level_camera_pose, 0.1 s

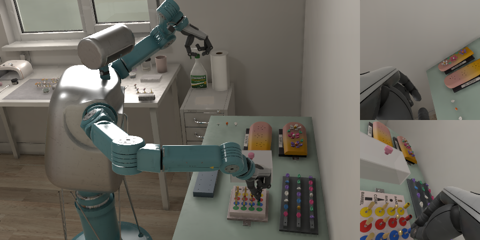R 170 812 1055, 5 100 4, 84 -6 54, 0, tips 13 40 124, 17 48 124, 7 44 65. L 29 543 1617, 0 100 0, -100 0 -9, 7, tips 18 -31 106, 18 -63 108, 7 -43 74. Base. Camera 879, -4 45 89, 100 9 0
R543703514505600504584494554000t500500500i500500500m500500500 L507636654500600500400500491007t500500500i500500500m500500500 B500500500

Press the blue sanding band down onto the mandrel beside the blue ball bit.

Rt503507498i501497499 Li501500500
